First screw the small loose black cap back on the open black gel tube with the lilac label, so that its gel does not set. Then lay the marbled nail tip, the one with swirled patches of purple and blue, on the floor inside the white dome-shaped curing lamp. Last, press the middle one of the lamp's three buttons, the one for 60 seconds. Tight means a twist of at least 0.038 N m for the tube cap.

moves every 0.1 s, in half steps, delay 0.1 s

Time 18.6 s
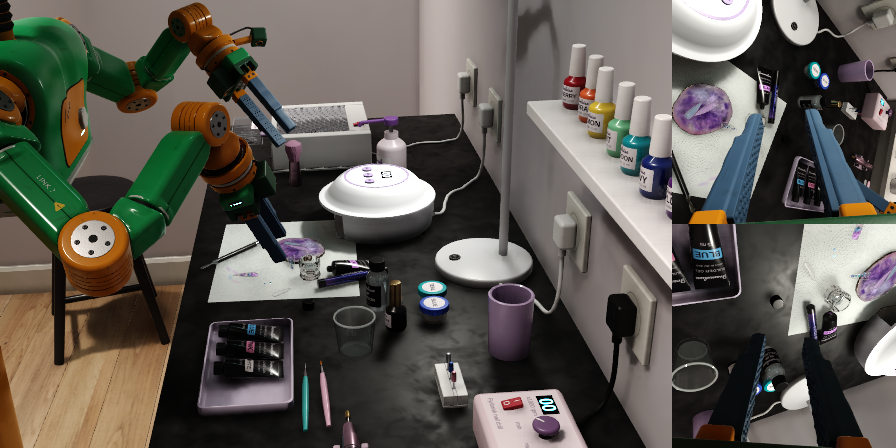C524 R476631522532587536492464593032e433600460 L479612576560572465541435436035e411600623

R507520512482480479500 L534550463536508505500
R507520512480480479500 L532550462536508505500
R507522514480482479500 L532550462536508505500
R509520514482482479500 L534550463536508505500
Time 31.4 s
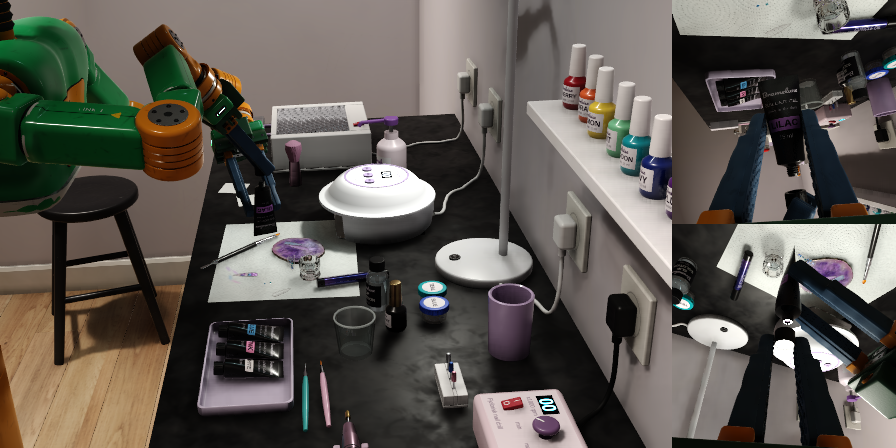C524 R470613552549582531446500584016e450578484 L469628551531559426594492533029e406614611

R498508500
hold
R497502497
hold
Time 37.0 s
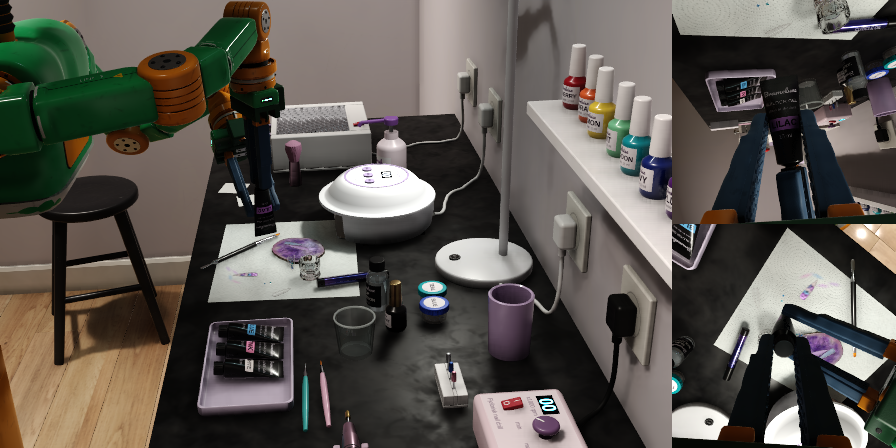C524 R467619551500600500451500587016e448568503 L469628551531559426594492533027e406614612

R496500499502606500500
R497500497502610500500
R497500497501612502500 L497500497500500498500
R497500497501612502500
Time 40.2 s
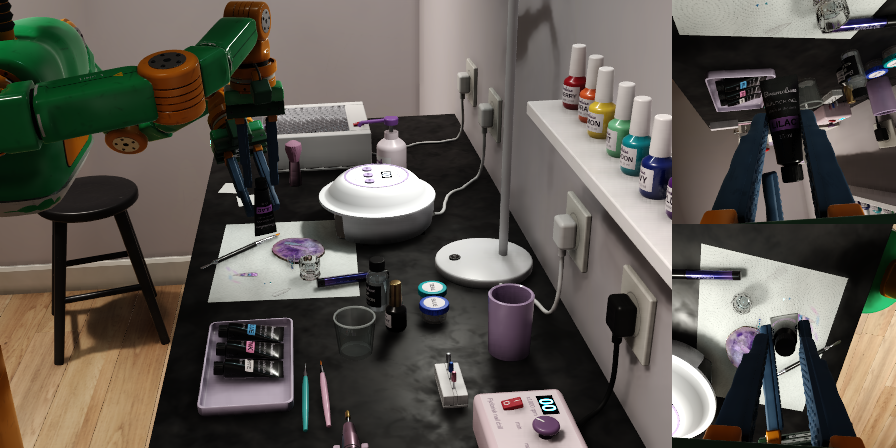C524 R467619551500600500407500464026e448568503 L469628551531559426594491533027e406614611

R499500498499390498500
R499500498499390498500
R499500498500388498500
R499498498500390498500
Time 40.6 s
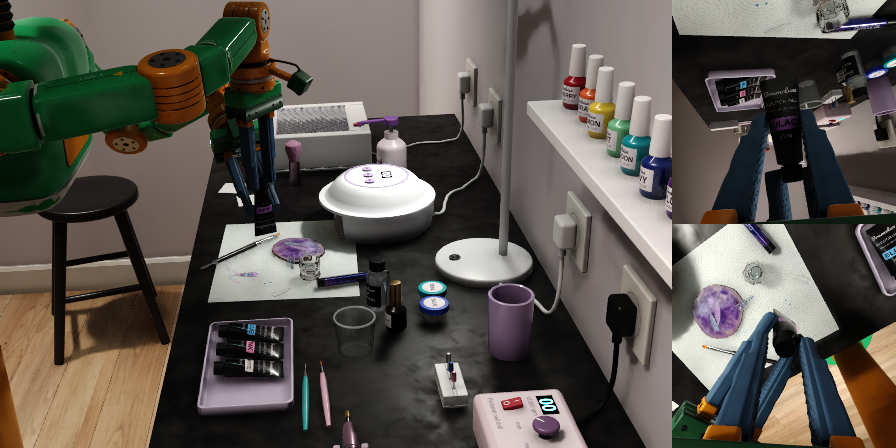C524 R467619551500600500452500412026e448567503 L469628551531559426594491533027e406614611

R497498497499390498500
R497500497499388498500
R498500500500390500500
R498500500500390500500
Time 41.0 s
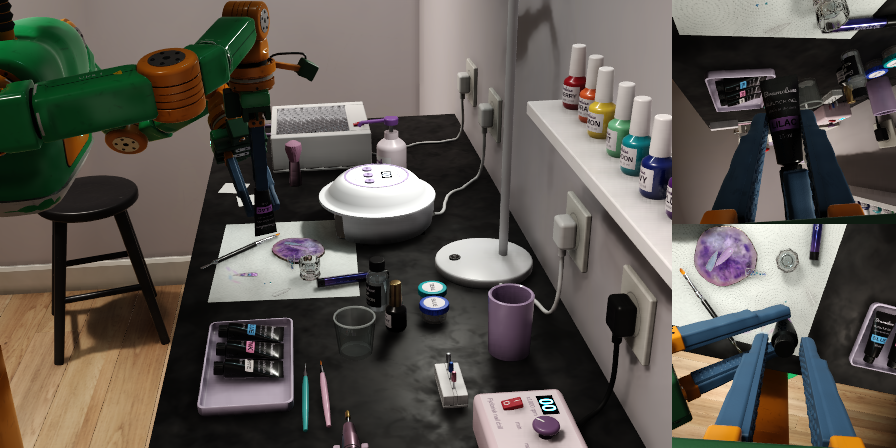C524 R467619551500600500541500409026e448567503 L469628551531559426594491533027e406614611

R497500497500390498500
R497500497500388498500
R499500498500388498500
R499500498499390498500
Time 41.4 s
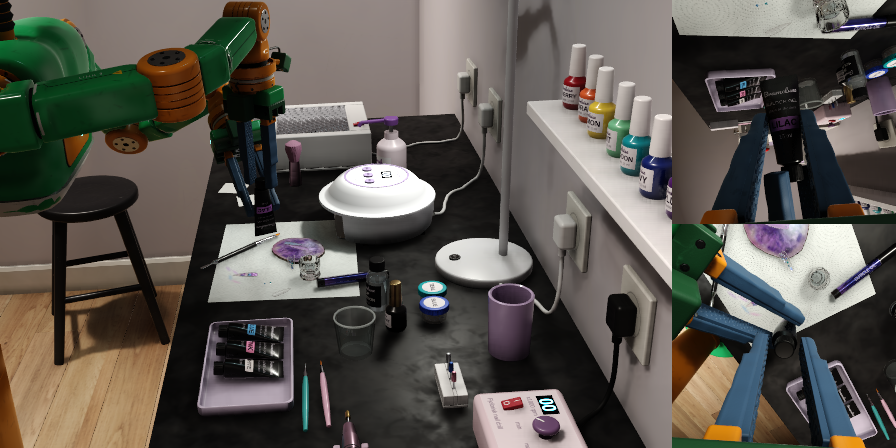C524 R467619551500600500595500468026e448567503 L469628551531559426594491533027e406614611

R497498497499390498500
R497498497498388500500
R499500498500390500500
R499500498500390498500
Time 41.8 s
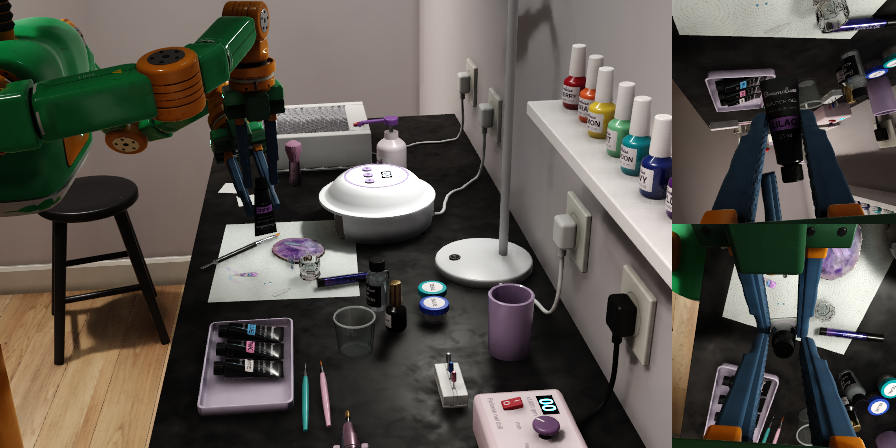C524 R467619551500600500588500547026e448566503 L469628551531559426594491533027e406614611

R497500497500388498500
R497500497499390498500
R499500498498390500500
R499500498498390500500
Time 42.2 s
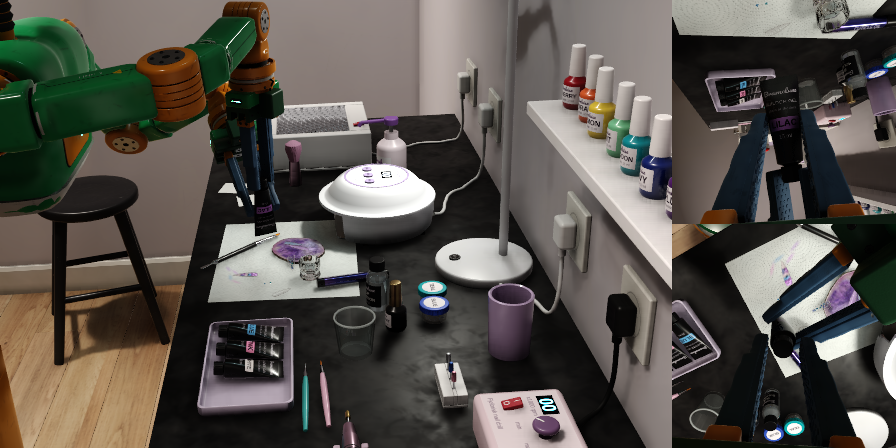C524 R467619551500600500527500596026e448566503 L469628551531559426594491533027e406614611

R499500498500388498500
R499500498500396498500
R497498497500434498500
hold
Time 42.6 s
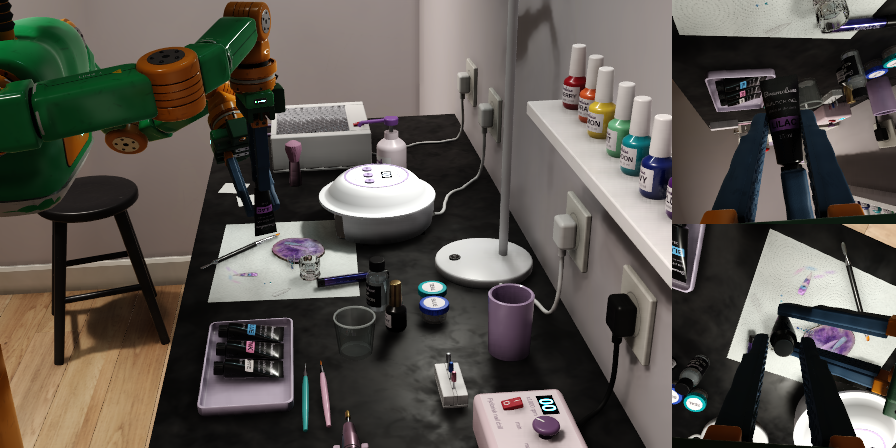C524 R467619551500600500459500591026e448566503 L469628551531559426594491533027e406614611

hold
hold
R499500498500500500496
hold
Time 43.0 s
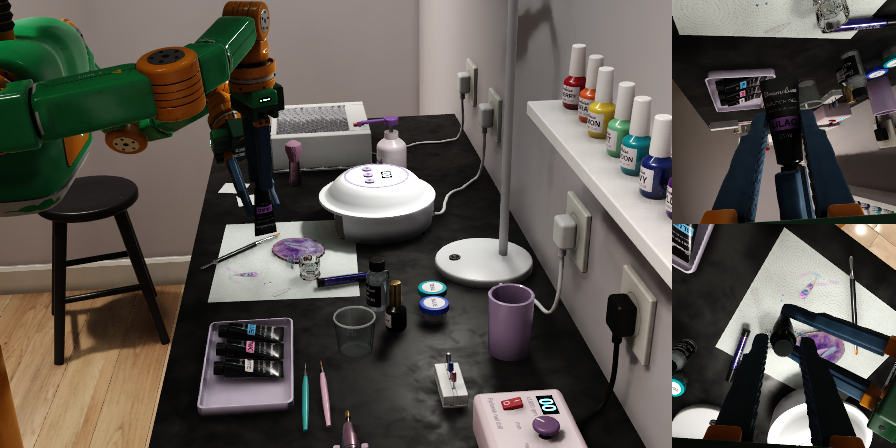C524 R467619551500600501449500586026e448566503 L469628551531559426594491533027e406614611

R499500498500500500496
hold
R496500499500500500496
hold
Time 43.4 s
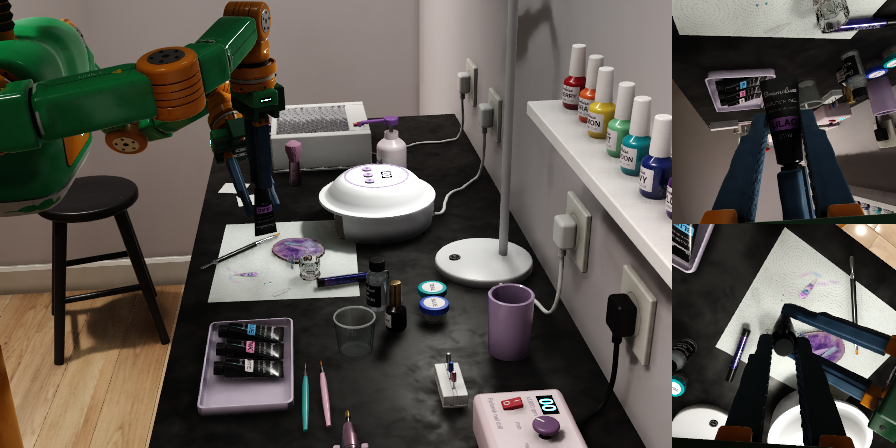C524 R467619551500600500449500586016e448566503 L469628551531559426594491533027e406614611

R497500497500500500496
hold
R499500498500524500500
R499500498500568500500
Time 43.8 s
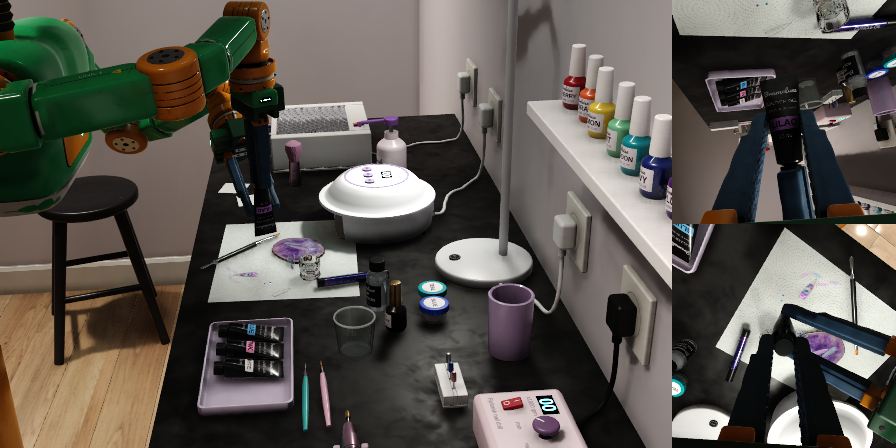C524 R467619551500600500451500587016e448566503 L469628551531559426594491533027e406614611

R497500497502600500500
R496500499501610502500
R496500499501610502500
R498500500501610502500
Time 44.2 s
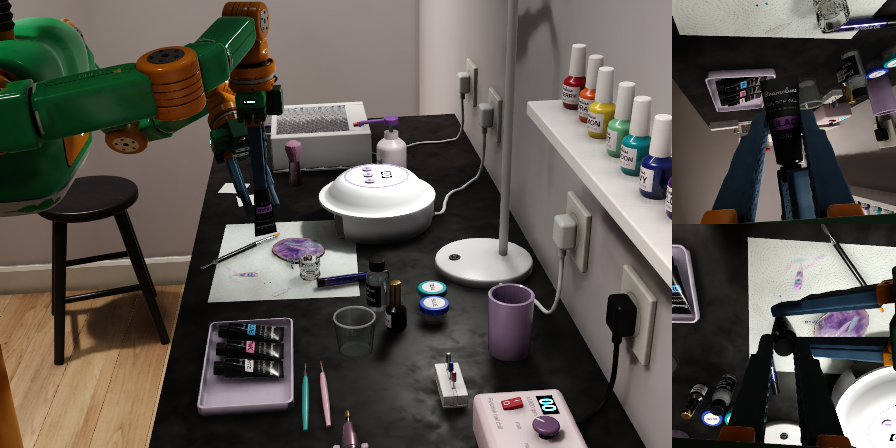C524 R467619551500600500520500598016e448566503 L469628551531559426594491533027e406614611

R499500498502610500500e501508502
R499500498502610500500
R497500497502610500500
R499500498501612502500
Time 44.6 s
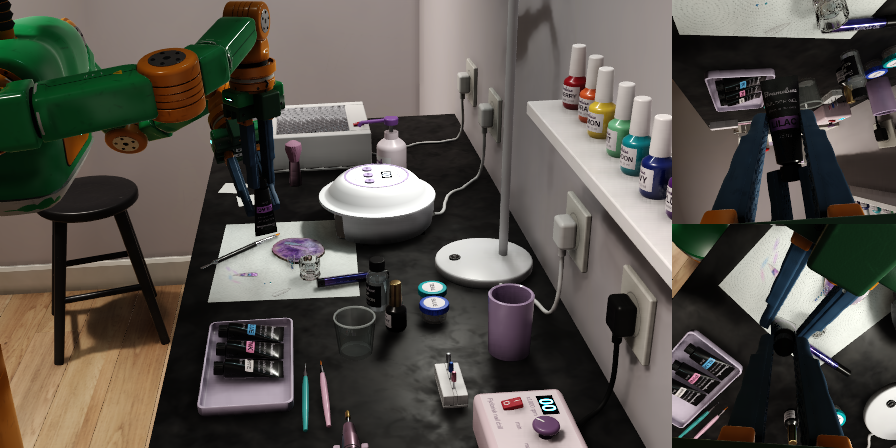C524 R467619551500600500585500553016e448567503 L469628551531559426594492533027e406614611

R499500498501612502500
R499498498500610500500
R499498498500610500500
R499500498502612500500
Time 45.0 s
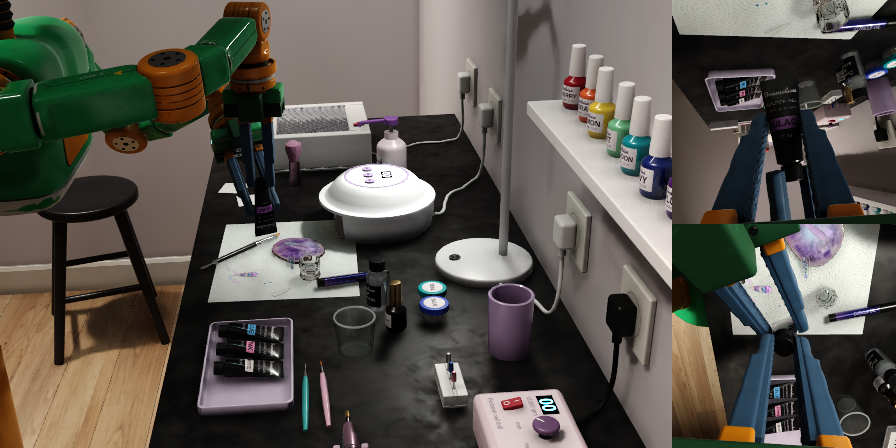C524 R467619551500600500597500475016e448567503 L469628551531559425594492533027e406614611

R498500500502610500500
R499498498501610502500
R499498498501610502500
R499500498502612500500
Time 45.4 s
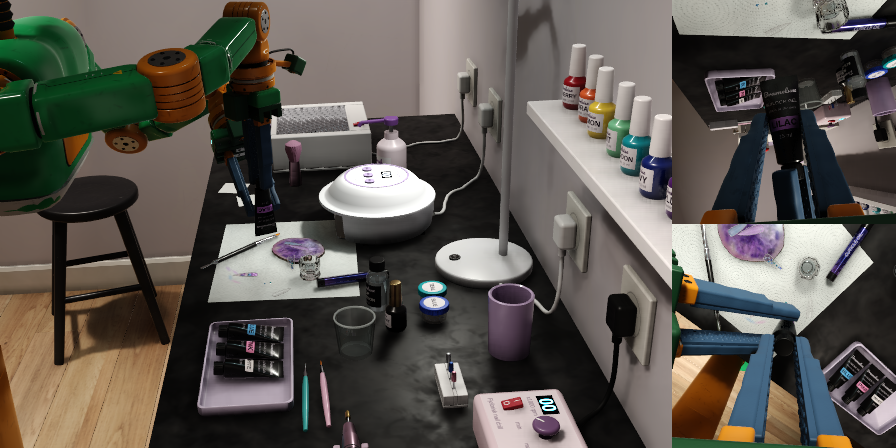C524 R467619551500600500548500412016e448567503 L469628551531559426594492533027e406614611

R499500498500612500500
R499498498500610500500
R499498498500610500500
R499498498502612500500
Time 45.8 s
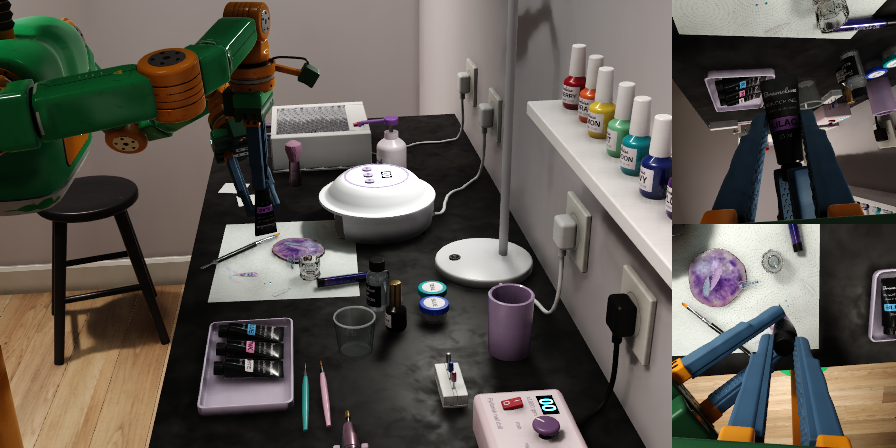C524 R467619551500600500469500405016e448567503 L469628551531559425594492533027e406614611

R499498498501612502500
R499498498501610502500e499510504
R496500499502610500500
R496500499500610500500
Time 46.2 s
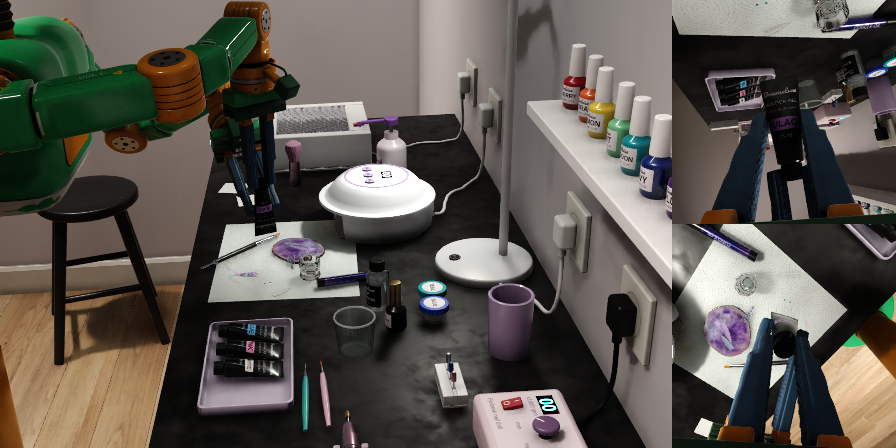C524 R467619551500600500410500457017e448568503 L469628551531559425594491533027e406614612

R499498498500588502500
R499498498500544500500
hold
R499500498502502500500
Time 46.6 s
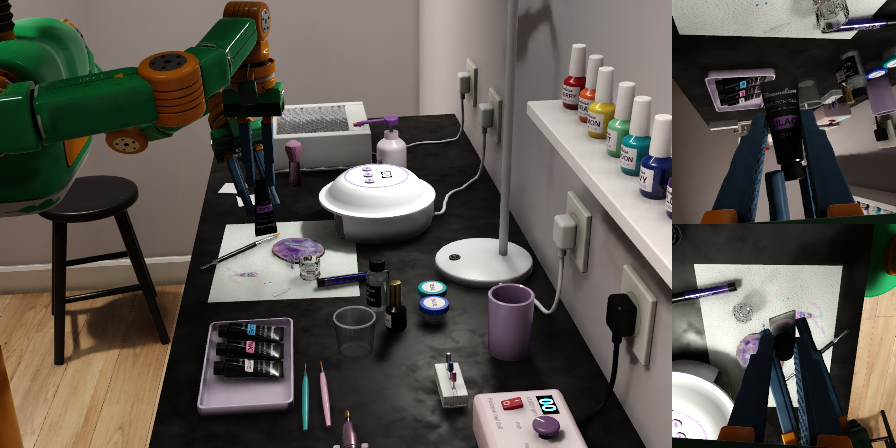C524 R467619551500600500400500505017e448568504 L469628551531559425594492533027e406614612

hold
hold
R498498500500498498513
hold
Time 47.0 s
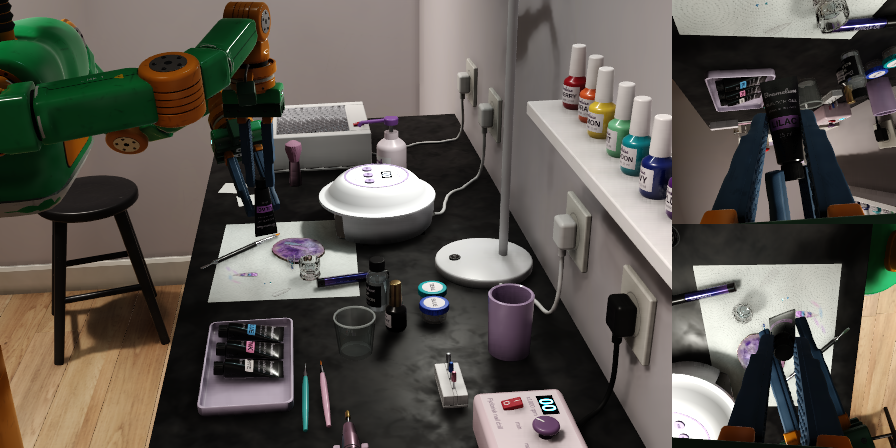C524 R467619551500600500400500506018e448568503 L469628551531559425594492533027e406614611

R499500498
R499500498500500500500
hold
hold
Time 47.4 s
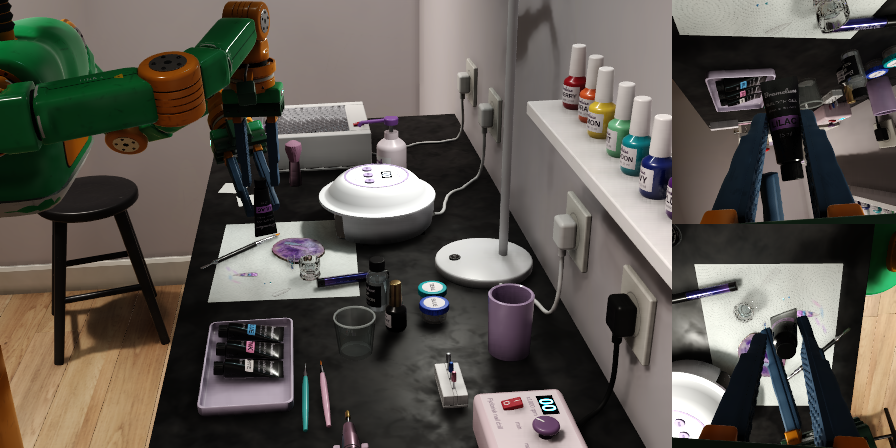C524 R467619551500600500400500506029e448568503 L469628551531559426594491533027e406614611

R497496497
R497490497
R497480495
R498468493
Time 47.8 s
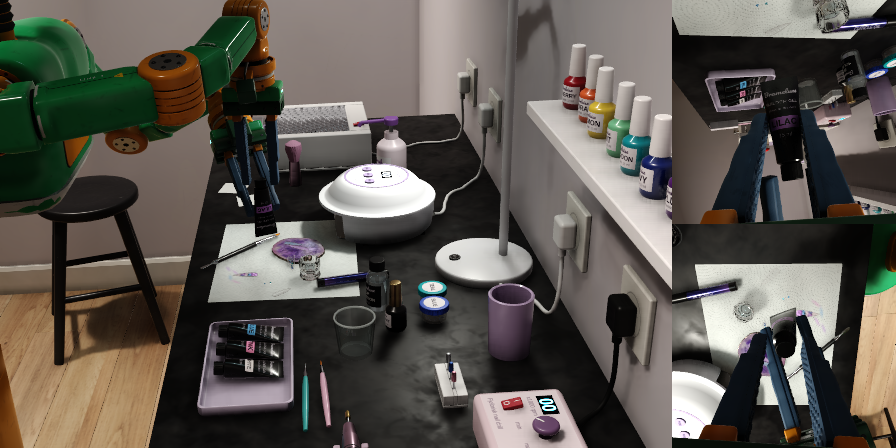C524 R467618551500600500400500506029e448568503 L469628551531559426594491533027e406614611

R498464483499496496500e499468487 L498500500502502499500
R498472467498492489500e503468462 L502500500507506498500
R498482448497490485500e504472439 L506498499514510495500
R498490434498486483500e503482427 L513498499521516491500
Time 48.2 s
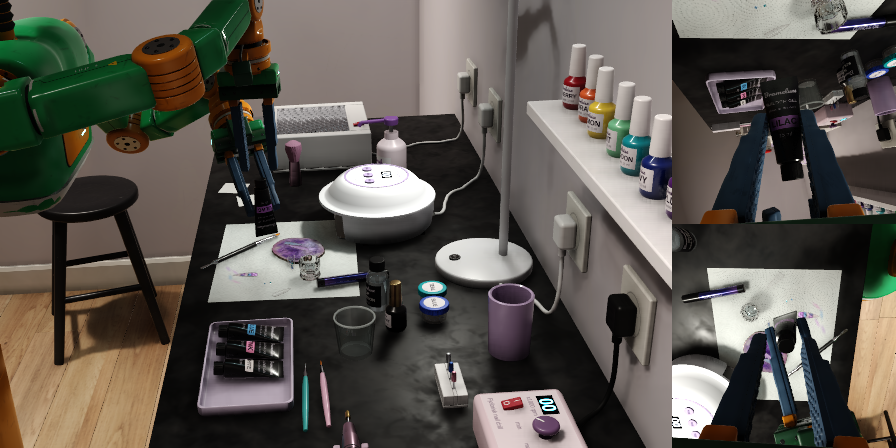C524 R467611546506600500400506502029e449561496 L469628551530561426595489530027e409613611

R497494425496484481500 L516496500526520488500
R496496423495484478500 L516496502528522486500
R497496425495484478500 L516496504528522486500
R497496425497484479500 L517496504528524486500
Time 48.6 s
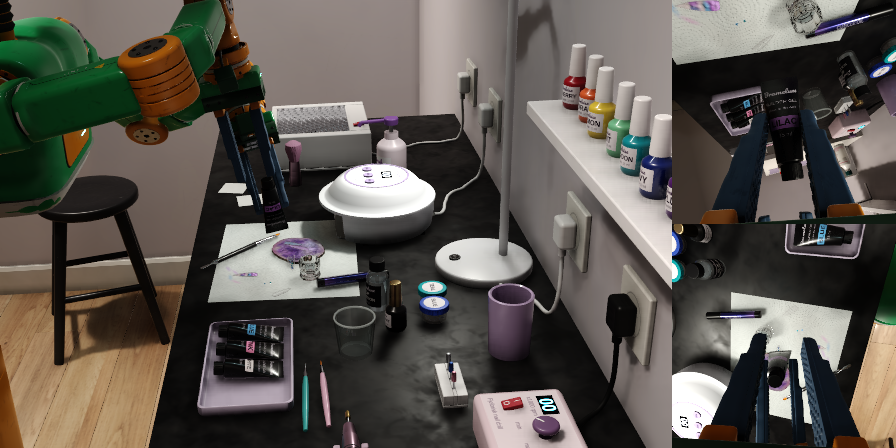C524 R468609531522598500403522490029e448559478 L473628551525572435597477512027e419608610

R497494425497484479500 L517496504528524486500
R498494423495484480500 L519496505528522486500
R497496425495484480500 L517494504528522486500
R499496428495484478500 L517494504528524486500
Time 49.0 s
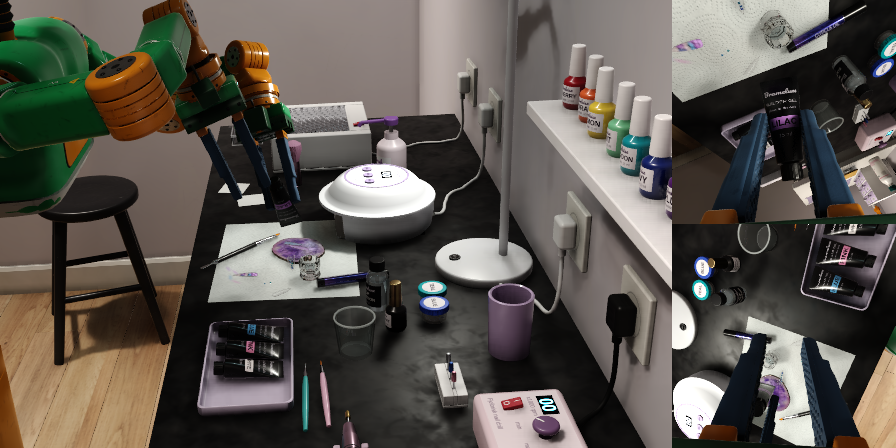C524 R469608515537593502409537479029e442560461 L477627553521582447594469489027e427602607

R498494430495484478500 L519494507528524486500
R498494432495486480500 L519494507528522486500
R498494442496488483500 L519494507528522486500
R498496458497492487500 L521494505528522486500
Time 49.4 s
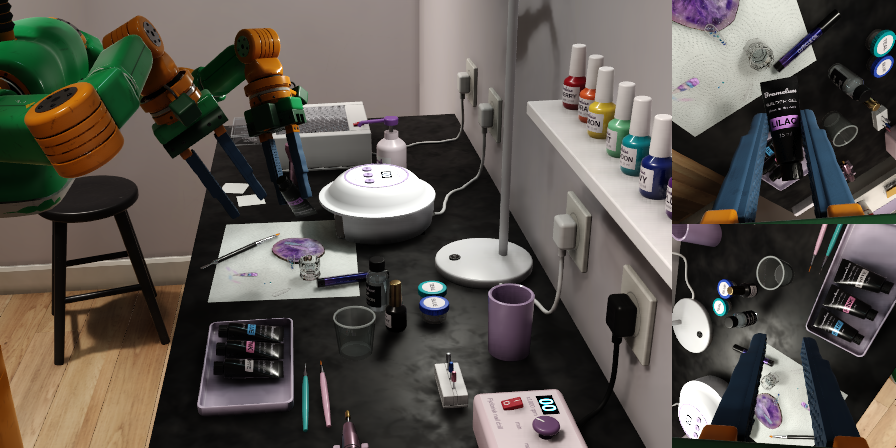C524 R469607501550586505419549468029e429564446 L481626554521590462587465466027e434596603

R499498477498496493500 L521494507526524486500
R500498492497498497500 L521494507526524486500
L520494509528522486500
R498500501 L520492509528522486500
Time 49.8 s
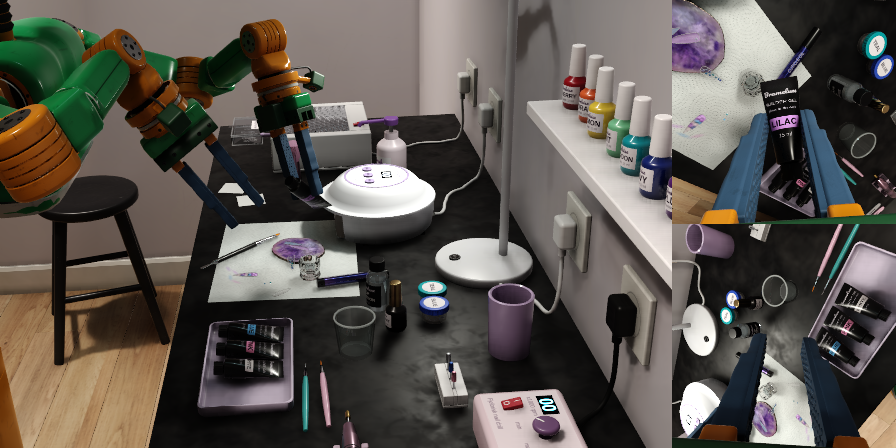C524 R469606496554584506423553465029e426565443 L486625555524594475578466447027e438592600

L521496507528524486500
L521504505526524486500
L523516506526522486500
L523530508526522488500
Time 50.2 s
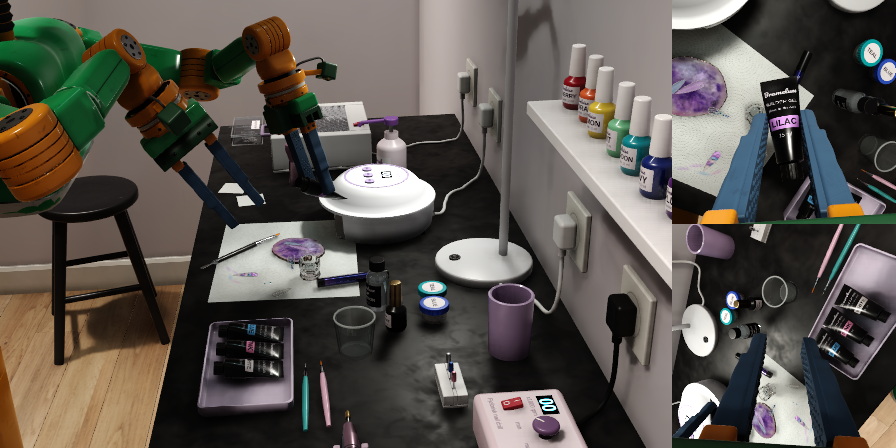C524 R469606496554584506423553464029e426565444 L491625557530595492562474426027e441588595

L523540508528524488500
L523544506526524486500
L523546506526524486500
L523546506526524486500
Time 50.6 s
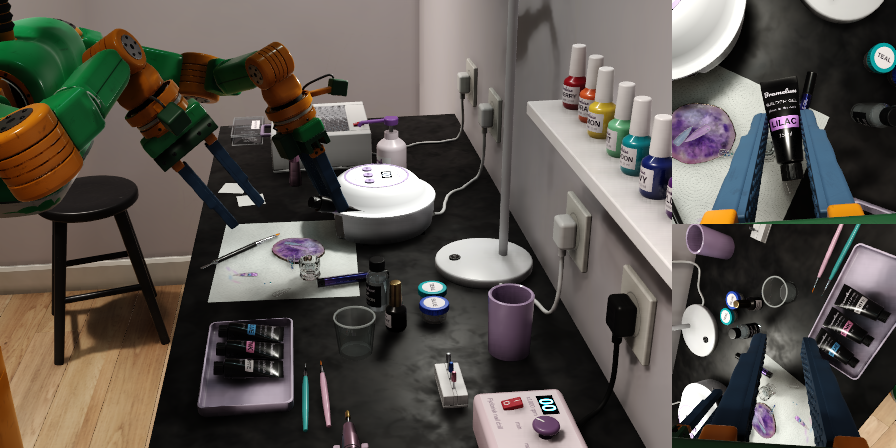C524 R469606496554584506423553465029e426565444 L497634558538592506547486413027e442590592

L521546505524522487500
L516548504519518490500
L510552502514512493500
L504552501
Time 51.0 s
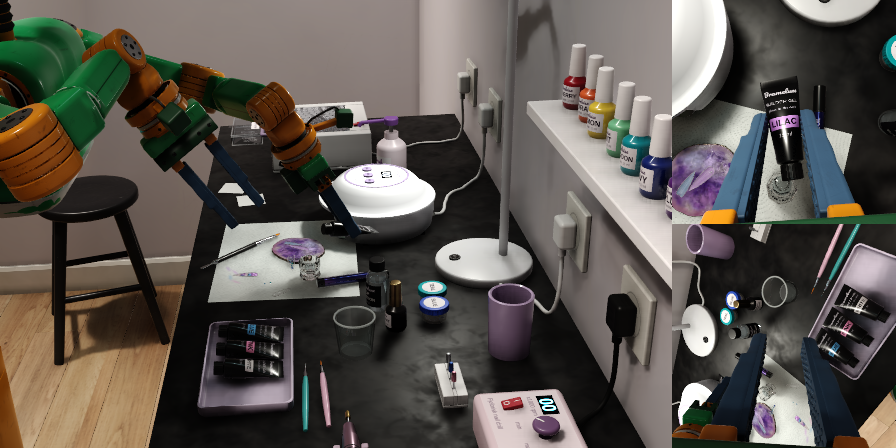C524 R469606496554584506423553465029e426565444 L501643559546588514534498406027e441592590

L498548500500502498500
L498540501
L498528501
L498520501
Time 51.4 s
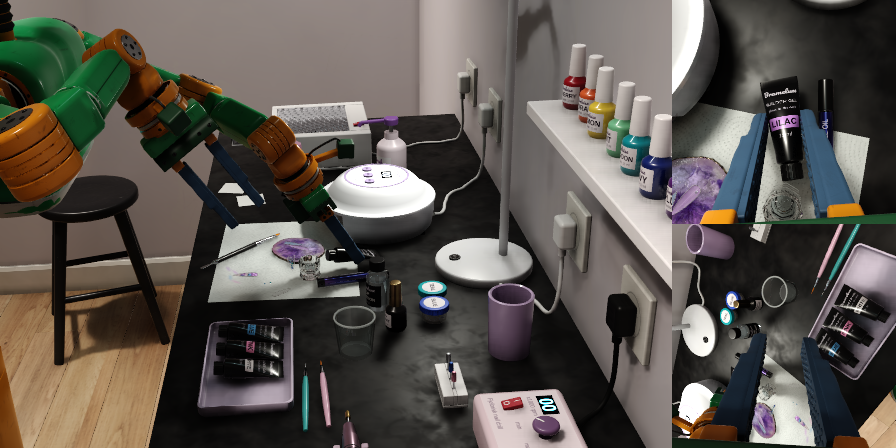C524 R469606496554584506423553465029e426565444 L502654559548586516531500405027e439597587

L498514501
L498508500
hold
L496500501
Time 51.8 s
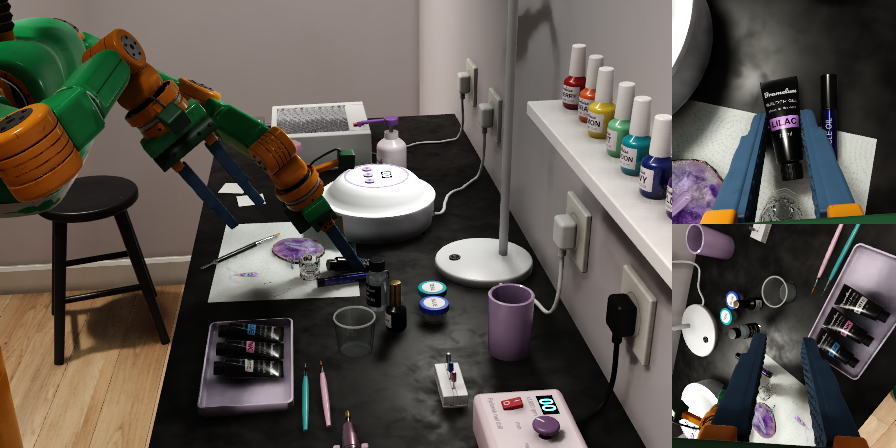C524 R469606496554584506423553465029e426565444 L502656559548587516531500405027e439598586

L497500503500500500510
hold
L498500501
hold
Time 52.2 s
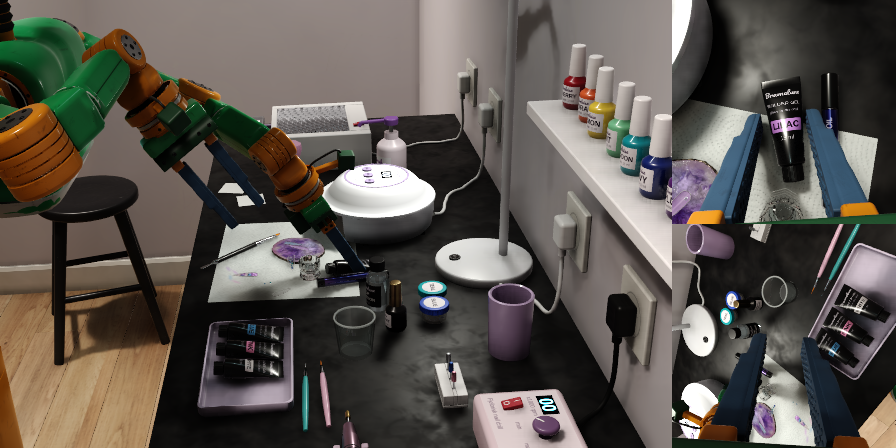C524 R469606496554584506423553465029e426565444 L502657559548587516531500405037e439598587

hold
hold
hold
hold
L498496501
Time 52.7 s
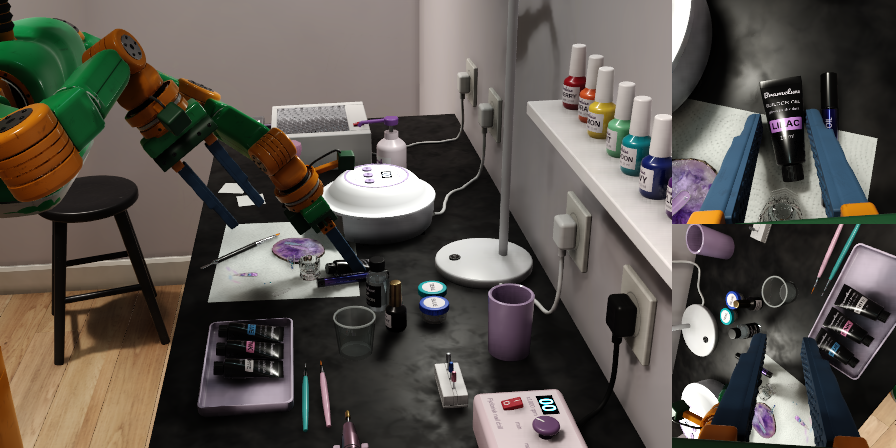C524 R469606496554584506423553465029e426565444 L502657559548587516531500405037e439598587

L498488501
L498478501
L498470501
L500470502
